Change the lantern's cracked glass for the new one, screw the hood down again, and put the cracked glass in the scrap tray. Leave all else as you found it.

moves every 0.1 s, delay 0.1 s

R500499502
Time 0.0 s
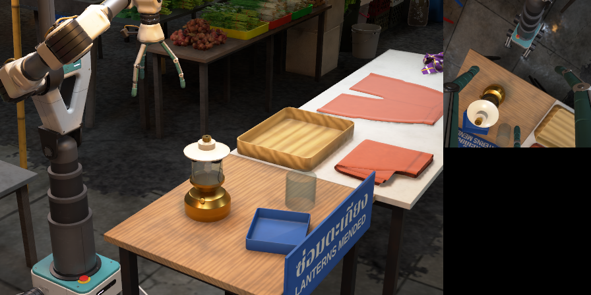C525 R450680765500600500554500584175t500404700i583548700m417548700e403622688

B503503502
B510511506
R501500502 B520523511
B529534515
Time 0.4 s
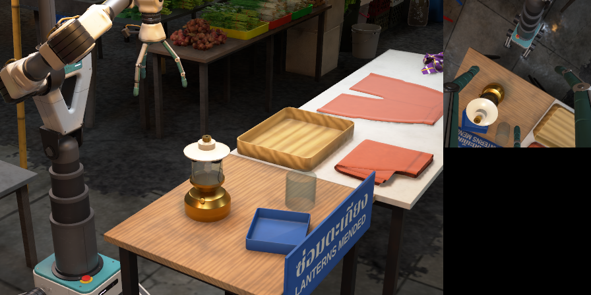C525 R454679767501600501553499585175t500404700i583548700m417548700e411622691

B535542519
B539546522
B540546523
B538543522
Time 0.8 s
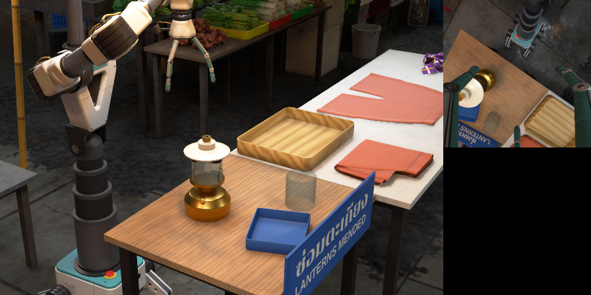C525 R481680782500600500547500588175t500404700i583548700m417548700e441621703

B533537519
B527528515
B518518510
hold
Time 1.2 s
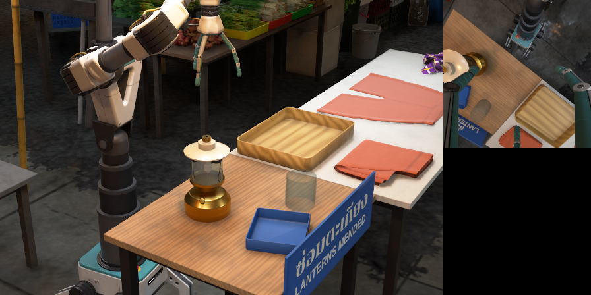C525 R499680792500600500543500590175t500404700i583548700m417548700e460622708

hold
hold
R497495488500508500500t500505500i495497500m505497500 B501501500
R501494480500516500500t500511500i491495500m509495500
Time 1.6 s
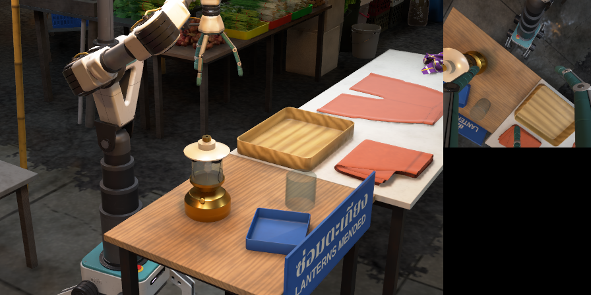C525 R497679790500600500544499590175t500405700i582547700m418547700e460622708

R500495464499522500500t500512500i490494500m510494500
R497499450499524500500t500511500i491495500m509495500
R495505437500525500500t500511500i490495500m510495500e461510454
R495510429500525500500t500511500i491495500m509495500e456514451
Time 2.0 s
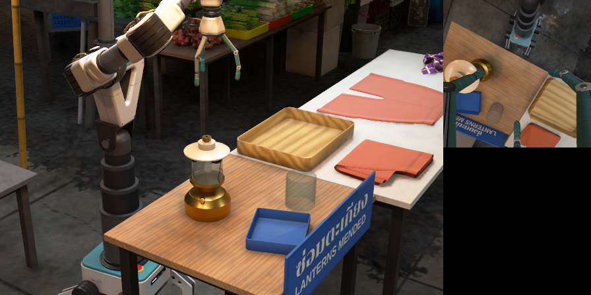C525 R497679777500600500565500576144t500422700i568539700m432539700e452622698

R495514426500526500500t500511500i491494500m509494500e454518452
R495516427499526500500t500511500i491494500m509494500e454521455
R495518428499526500500t500511500i490494500m510494500e455523459
R496521429499525500500t500511500i490495500m510495500e455525462
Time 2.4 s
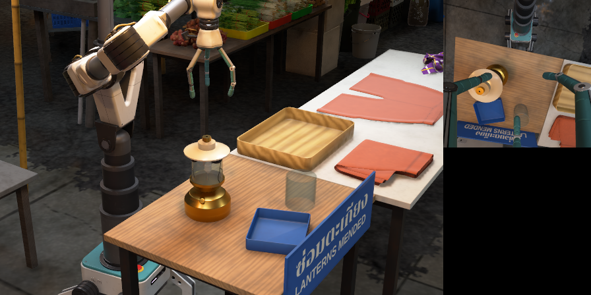C525 R495684753500600501584499555115t500437700i556532700m444532700e437628684

R496523431499525500500t500511500i490495500m510495500e456526466
R495525434499525500500t500511500i490494500m510494500e458527470
R496526445499525500500t500512500i490494500m510494500e464524476
R497525458499527500500t500512500i490494500m510494500
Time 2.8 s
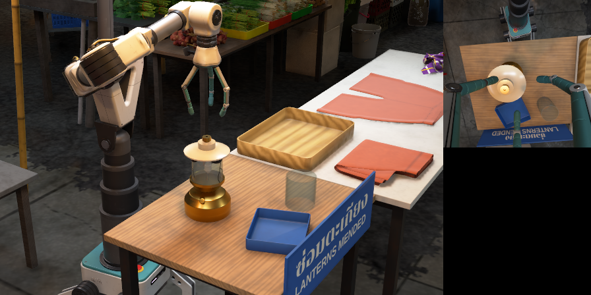C525 R494692731500600500595500530085t500452700i543525700m457525700e424636674

R498517475499537500500t500512500i490494500m510494500
R499509489499545500500t500512500i489494500m511494500
R499503497500538500500t500512500i489494500m511494500
R500500501500523500500t500506500i491495500m510495500
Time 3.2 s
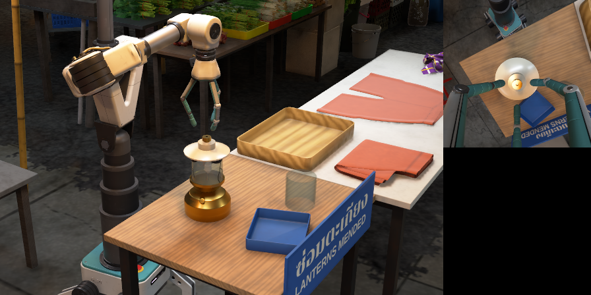C525 R493696724500600500599500489054t500468700i530517700m470517700e420638672

R499499502500510500500t500504500m505497500
Rt500505499i495497499m505497499
Rt500513497i486492496m514492496
Rt500500499i500499500m500499500
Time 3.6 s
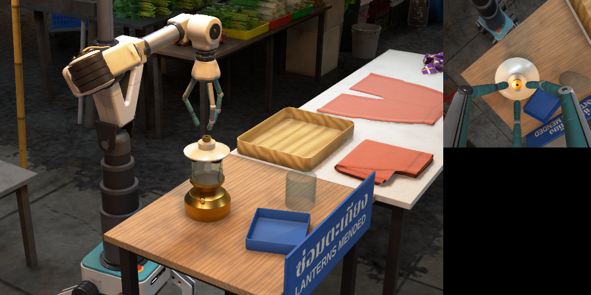C525 R493697724500600500598500480033t500477699i520512698m480512698e420638672

R500499501500501500500t500496501i504502501m496502501
R500502501500506500500t500493502
R500505501500512500500
R499508501500517500500
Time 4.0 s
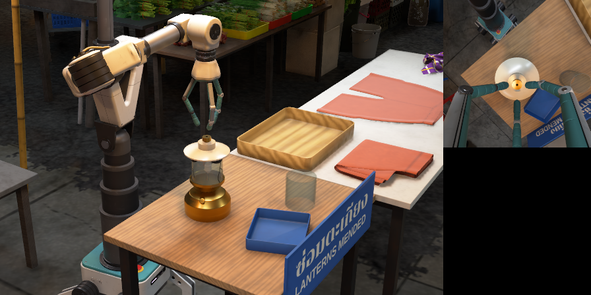C525 R493697724500600500597500475042t500472700i524513699m477513699e420638672

R499510501500520500500e496501499
R499512501500521500500e495502498
R500514501500521500500e496503498
R499515502500521500500e497504498
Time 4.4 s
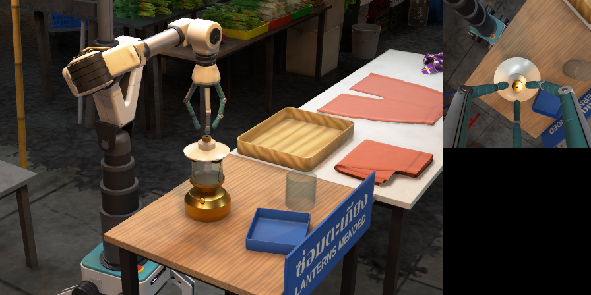C525 R493701724500600500589500454042t500472700i524513699m476513699e419638672

R499516502500521500500
R500514502499521500500
R500513501499520500500
R500511501500514500500
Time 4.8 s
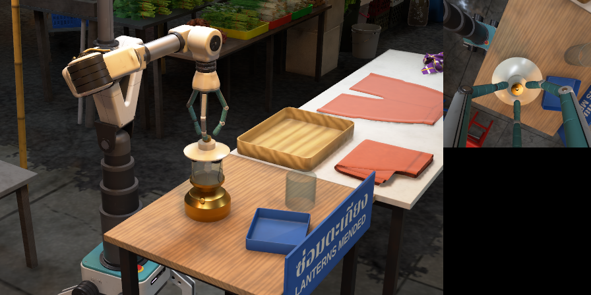C525 R493706724500600500576500435042t500472700i524513699m476513699e419639672

R499510502
hold
R499503502
hold
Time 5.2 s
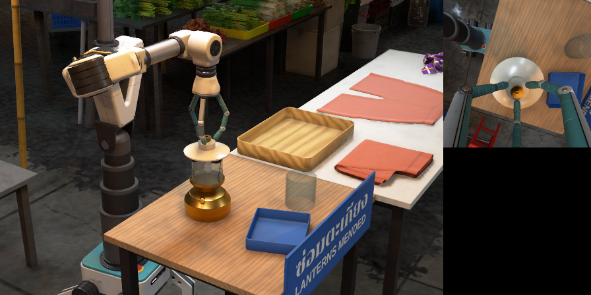C525 R493709724500600500572501430042t500472700i524513699m476513699e419640671

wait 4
R499498502
R499498503
hold
hold
hold
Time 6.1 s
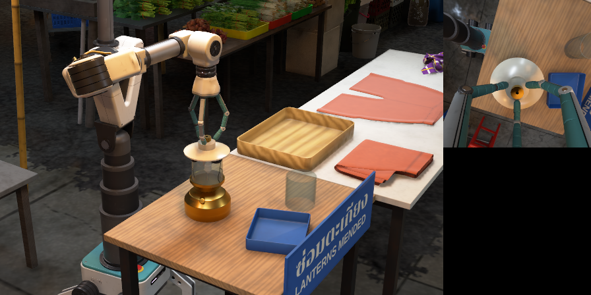C525 R493709724500600500572501430042t500472700i524513699m476513699e419640671

R499498501499497500500t500503500i498499500m502499500
R500498501499494500500t500506500i496498500m504498500
R500499501500494500500i496498500m504498500
R500499502500495500500t500506500i496498500m504498500
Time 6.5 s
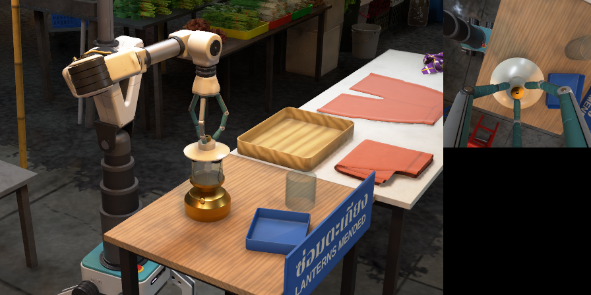C525 R493709724500600500575500434033t500478700i520512699m480512699e419640672

R499500502500495500500t500506500i496498500m504498500
R499500502500494500500t500506500i496498500m504498500
R499501502500492500500t500501500i496498500m504498500
R500501501500492500500i496498500m500499500
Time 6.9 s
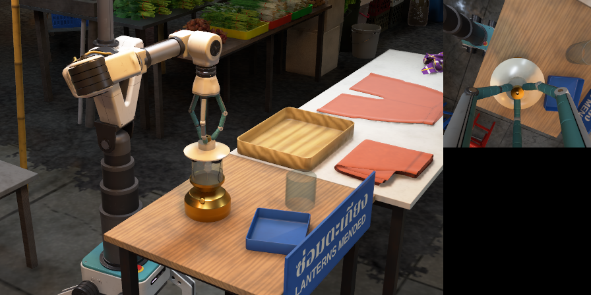C525 R493709725500600500579500438025t500482700i516510700m483510700e420640671

R500501501500491500500t500506498i495497498m506497498
R500501501500491500500t500516495i486491494m516491494
R499500501500491500500t500522492i477486490m525487490
R499499501500491499500t500517494i483488493m520490492
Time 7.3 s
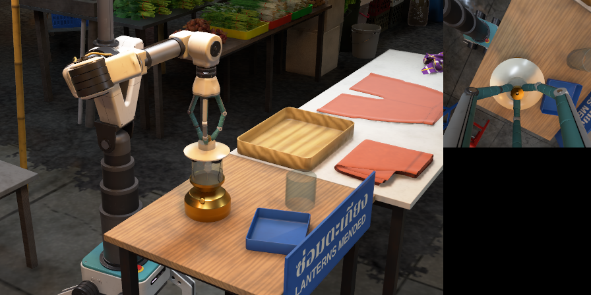C525 R493709725500600500584501446021t500484699i514510699m484509699e420641671

R500499501500491499500t500518494i481486492m522489492
R500499501500491500500t500520493i478484490m525487490e497500499
R500499501500491500500t500522492i476482489m528486488
R500499501499491500500i477481489m529487488
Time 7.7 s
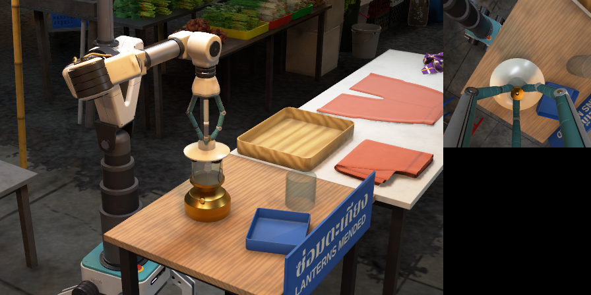C525 R493709725500600501589500455021t500484699i513511699m483507699e419641671

R500499501499490500500m530488488
R500499500499490500500i479480489m530489488
R500499500500490500500
R500499500500491500500i480478489m531491488
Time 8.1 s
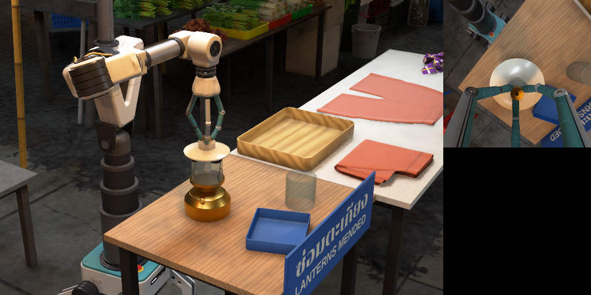C525 R493709725500600500593500464021t500484699i512511698m482506699e420641671

R500499500500491500500
R500499500500490500500i481477489m532493488
R500499501500490500500
R500499501500490500500i482476489m533494488
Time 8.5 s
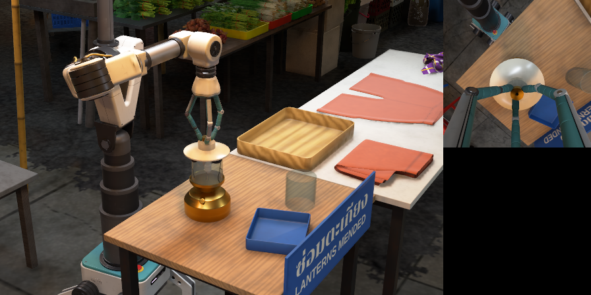C525 R493709725500600500596500473021t500484699i512511698m482506699e420642671

R500499501500490500500
R500499501500490499500
R500499501500490499500
R500499502500490499500t499522492i478480489m529489488
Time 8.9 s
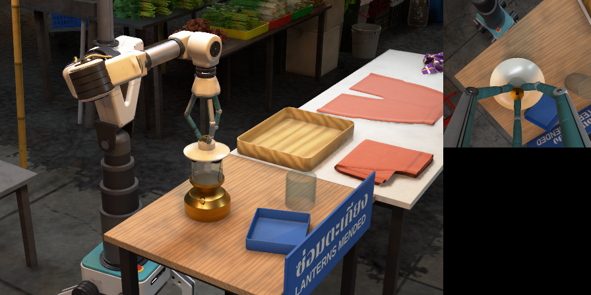C525 R493709724500600500599500483021t500484699i518504699m489512698e419643671

R501499504500490500500t499522492i472485488m522485489
R501499505500491500500i469489488m518482491
Ri469490488m518481491
R500499504500496500500
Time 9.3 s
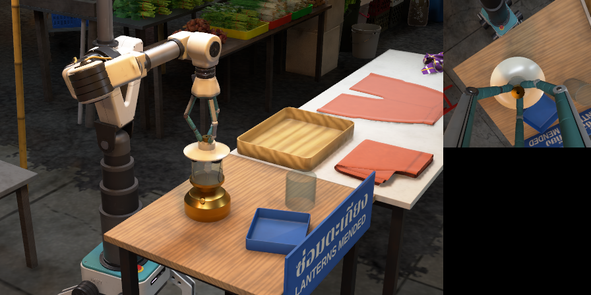C525 R493709724500600500600500492021t500484699i518505699m489512699e420643671

R500499504i470488488m520481490
hold
hold
Rm523482488
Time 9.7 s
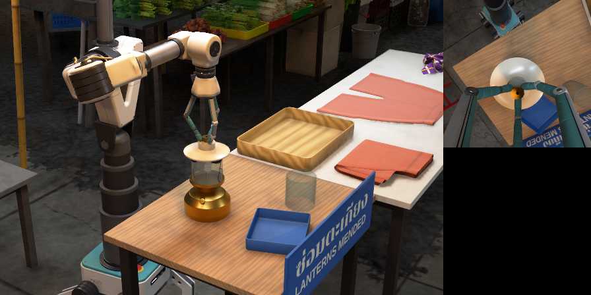C525 R493709724500600500600500494021t500484699i516507699m486510699e420643671

R501499503500498500500t500521493i475488490m522484490
R501499503500488500500t500518494i478489491m519485491
R501499503500475500500t500516495i480490493m517487493e497503498
R500499503500458500500t500515495i482491493m515488493
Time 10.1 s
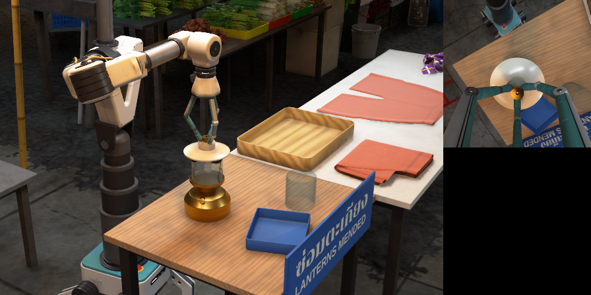C525 R493709724500600500600500504021t500483699i515508699m484508699e420644671

R500499502500445500500t500514496i485491495m516491494
R500499502500435500500t500514496i487491495m516492494
R500499502500431500500t500513496i489490495m516493494e500511497
R500499502500429500500i489491495
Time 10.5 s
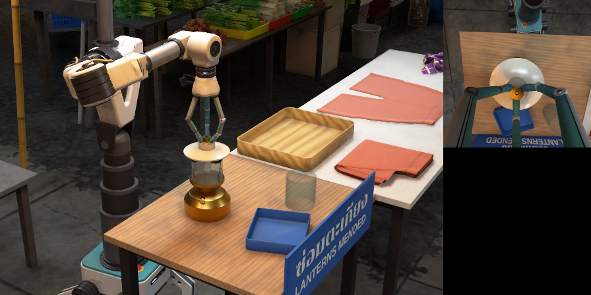C525 R493709724500600500578500563022t500483699i514509699m484508699e421646670

R500499502500428500500m515494495
R500498502500427500500t500513496m514493495e500512497
R500498502500427500500
R500498503500427500500t500512496e500509498
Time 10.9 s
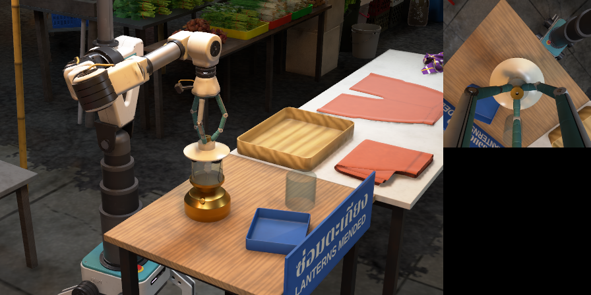C525 R493709724500600500511500599022t500483699i515508699m484508699e422649669

R500498503500428500500
R500498503500428500500t500511497i489493496m512494496
R500498503500428500500t500512496i488492495m513493495e500510498
R500498503500428500500
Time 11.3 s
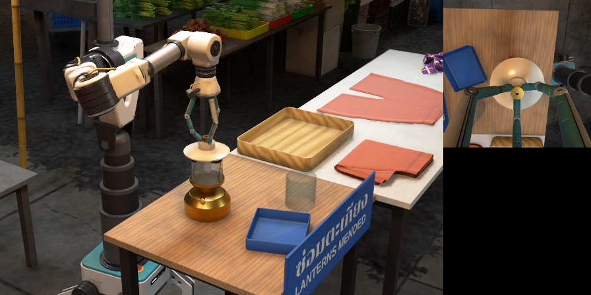C525 R493709724500600500438500578022t500483699i516508699m484509699e423652669

R499498503500428500500
R499498503500428500500t500512497e499509498
R499498502500428500500
R499498502500428500500
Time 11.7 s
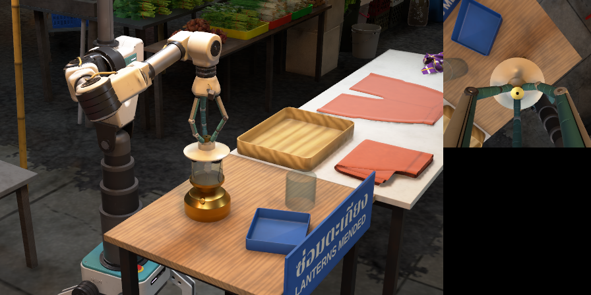C525 R493709724500600500401500512022t500483699i516508699m485509699e424655669

R499498502500432500500
R499498502500450500500
R499498502500471500500
Rt500510497i489492496m511492496
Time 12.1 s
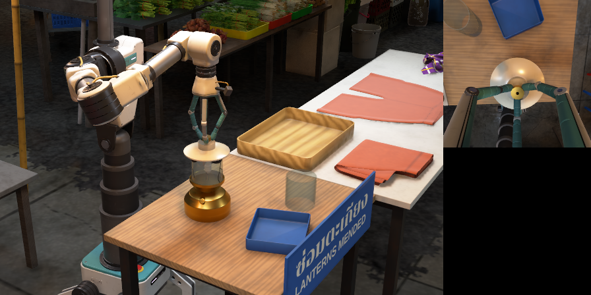C525 R493709724500600500412500453022t500483700i516509699m485509699e425658669

Rt500512496i487492495m512492495
hold
hold
Rt500509498i490493497m509494497
R499498502500504500500t500503499i497498499m503498499
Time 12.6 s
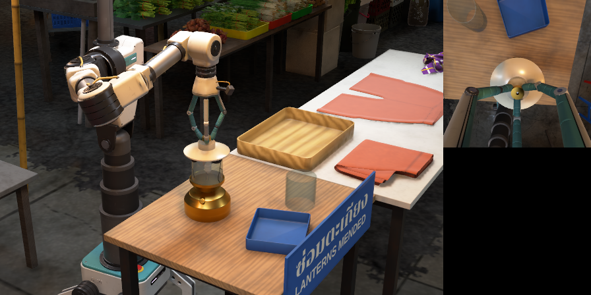C525 R493709724500600500413500450022t500484699i516509699m484509699e425658669

R499498502500522500500t500499500i501500500m499500500e495495499
R499498502500543500500t500499500i501501500m499501500
R499498502500559500500t500498500i501501500m498500500
R499499501500567500500t500498500i501502500m498501500
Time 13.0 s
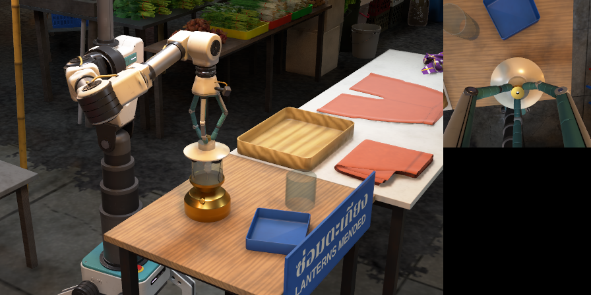C525 R493709725500600500401500483027t500481700i519510699m483510699e424656669

R500499501500570500500t500493500i504503500m495503500e495492500
R500499501500571500500i504503500m496502500
R500498502500572500500i502501500
R499498502500572500500e494491500
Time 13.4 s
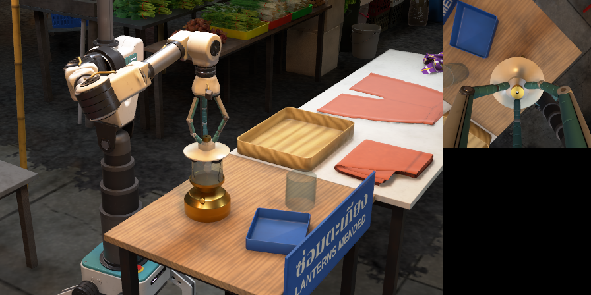C525 R493709724500600500417500556038t500474700i522513699m479512699e423654669

R499499502500572500500
R499499501500571500500m500501500e494488501
R500499501500571501500
R500499501500571501500
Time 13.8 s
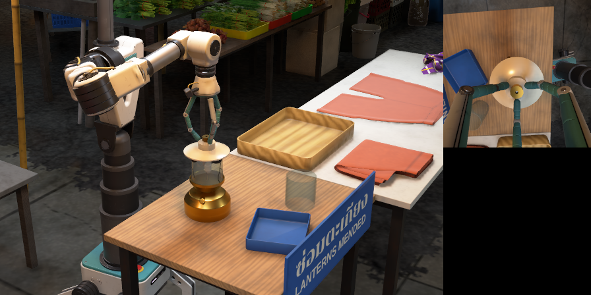C525 R493709724500600500480500598038t500474700i522512699m479513699e422650669

R500499502500572500500
R500499502500572500500e495491501
R499499501500572500500
R499498501500571500500
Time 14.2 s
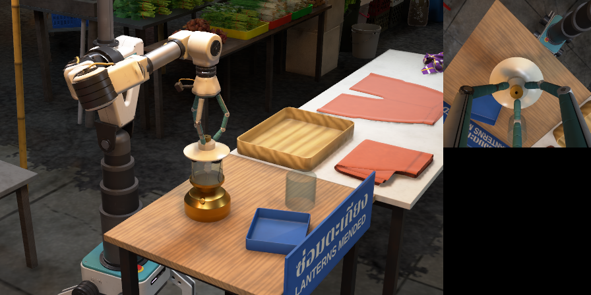C525 R493709724500600500555500583038t500474700i522512699m479513699e421647670

R499499502500571500500
R499498502500571500500e494491501
R499499502500571500500
R500499502500572500500
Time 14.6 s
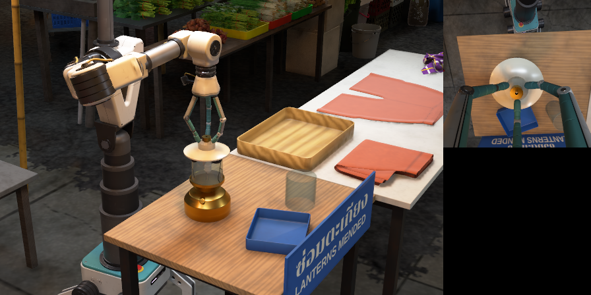C525 R493709724500600500598500521038t500474700i522512699m479513699e420644670

R500499501500572500500e495490502
R500499501500572500500
R499499501500571500500
R499498502500571500500e494489502
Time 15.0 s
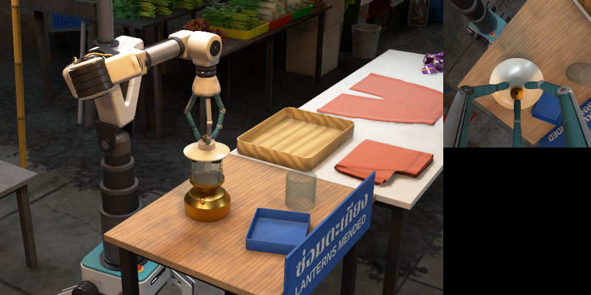C525 R493709724500600500584500446038t500474700i522512699m479513699e419641671

R499499501500571500500
R500498502500568500500
R500499502500550500500
R499499501500529500500
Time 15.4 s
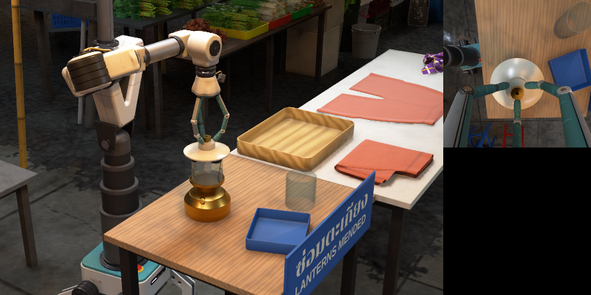C525 R493709724500600500528500404038t500474700i522512699m479513699e418637672

hold
hold
hold
R500499502
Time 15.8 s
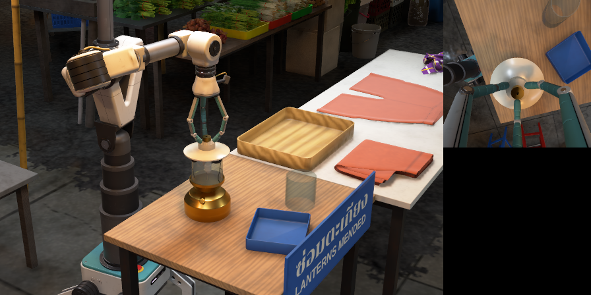C525 R493709724500600501518500402038t500474700i522512699m479513699e418637672

Rt500504500i498499500m502498500
Rt500506500i496498500m504497500
Rt500506500i496498500
Rt500504500i496498500m504498500
Rt500504499i496498499m504498499
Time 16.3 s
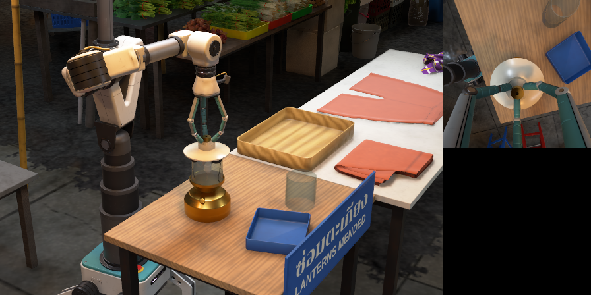C525 R493709724500600501518500402026t500481700i517510699m482510699e418637672

Rt500509497i489494496m511494496
R500498502499495500500t500512495i485492494m515491494
R500498502499476500500t500511496i486492495e500503499
R499498501500454500500m515492495
R499498501500436500500m516492494e499510496
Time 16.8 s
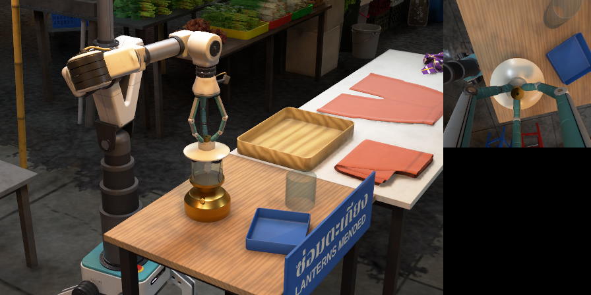C525 R493709725500600500530500404022t500484698i515509698m483509699e419638672

R499498501500428500500
R500498501500424500500
R500498501500423500500e501513496
R500498501500423500500
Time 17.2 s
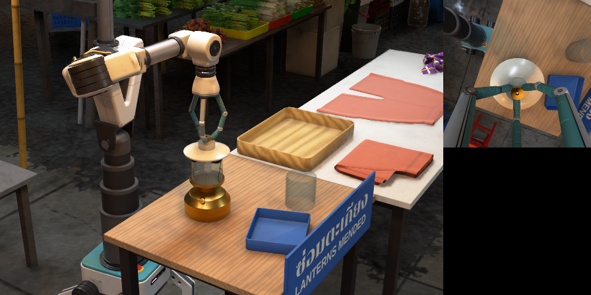C525 R493709725500600500588500452022t500483698i515508698m483509699e420641671

R500498501500423500500t500512497i484492495m519492494
R500498502500423500500t500514496i482491494m521491493e500512496
R500498501500423500500t500516494i480490492m523490491
R500498502500423500500
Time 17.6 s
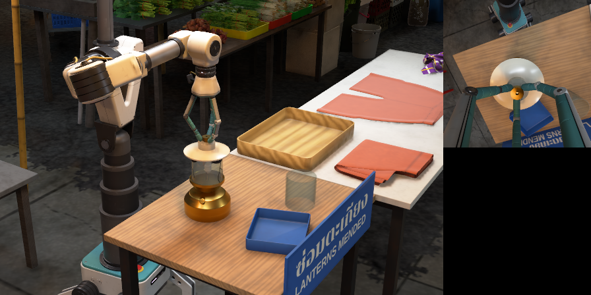C525 R493709724500600500594500533022t500483699i515508699m484508699e420645670

R501498502500423500500t500516495e502513497
R501498502500423500500
R501498503500423500500e501509498
R500498503500423500500
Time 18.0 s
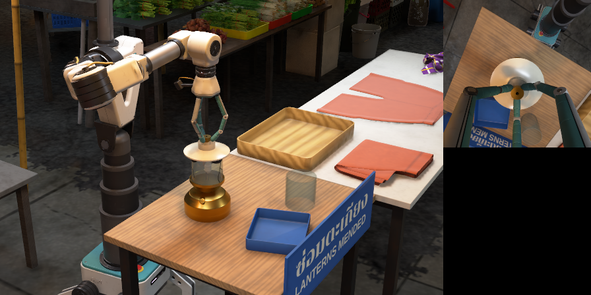C525 R493709724500600500539500592022t500483698i516507699m484509698e422649670

R500498503500423500500
R500498503500423500500
R500498503500423499500i479492492m522490492e499512497
R500498503500422500500
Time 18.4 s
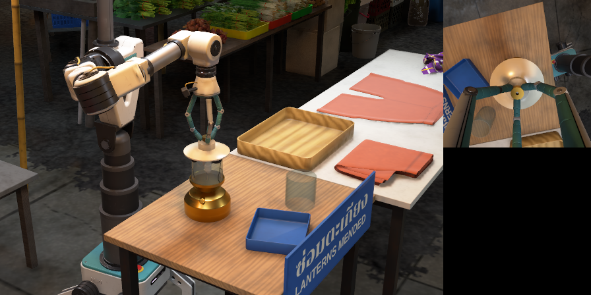C525 R493709724500600500458500591022t500483698i516508699m484509698e423652669

R500498503500422500500
R499498503500422500500e500511498
R499498503500423500500
R499498503500423500500
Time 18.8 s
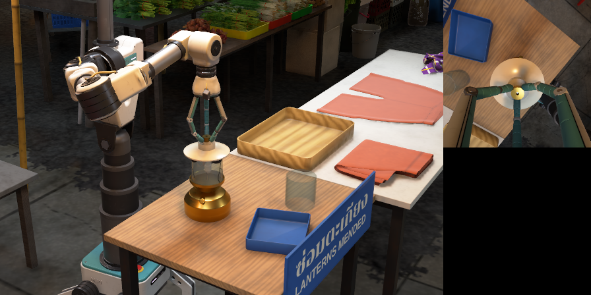C525 R494709724500600500404500529022t500484698i515508699m484509699e424655669

R499498503500427500500e499510497
R498498503500446500500
hold
R498498502500487500500
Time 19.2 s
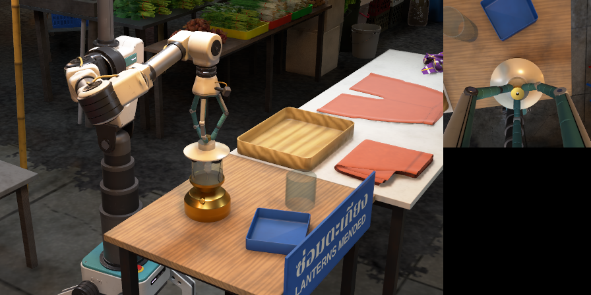C525 R494709724500600500409500459022t500484698i515508699m484509699e425657669

hold
Rt500514496
hold
Rt500511497i484494494m517492494
